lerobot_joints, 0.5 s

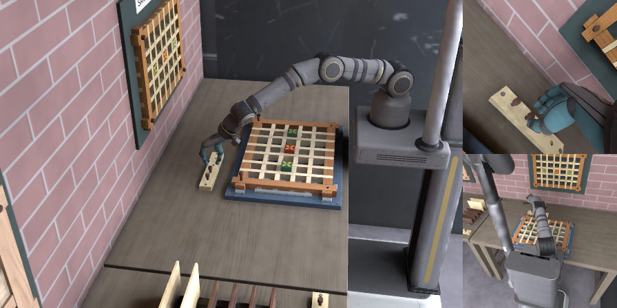R joints -23 66 9 51 -41 36 53, 647 264 50, -1 0 -100, 100 0 -1, 21, tips 13 23 104, 18 56 105, 3 56 105. Torso joints 587. Base. Camera 281 1778 1072, 16 -83 -54, -98 -18 -2
{"j1.pos": -23.4, "j2.pos": 66.0, "j3.pos": 9.0, "j4.pos": 50.9, "j5.pos": -41.2, "j6.pos": 35.7, "j7.pos": 52.8, "grip.pos": 26, "thumb_x.pos": 12.6, "thumb_y.pos": 22.6, "thumb_z.pos": 104.2, "index_x.pos": 18.0, "index_y.pos": 56.4, "index_z.pos": 105.2, "middle_x.pos": 3.3, "middle_y.pos": 55.8, "middle_z.pos": 105.4, "t1.pos": 587.4, "forward.pos": 0.0, "left.pos": 0.0, "turn_left.pos": 0.0}

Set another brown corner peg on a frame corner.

{"j1.pos": -22.4, "j2.pos": 68.0, "j3.pos": 9.6, "j4.pos": 47.8, "j5.pos": -40.7, "j6.pos": 36.0, "j7.pos": 50.8, "grip.pos": 26, "thumb_x.pos": 12.7, "thumb_y.pos": 22.8, "thumb_z.pos": 105.1, "index_x.pos": 18.0, "index_y.pos": 56.1, "index_z.pos": 106.0, "middle_x.pos": 3.3, "middle_y.pos": 55.8, "middle_z.pos": 105.4, "t1.pos": 587.4, "forward.pos": -0.1, "left.pos": 0.0, "turn_left.pos": 0.0}
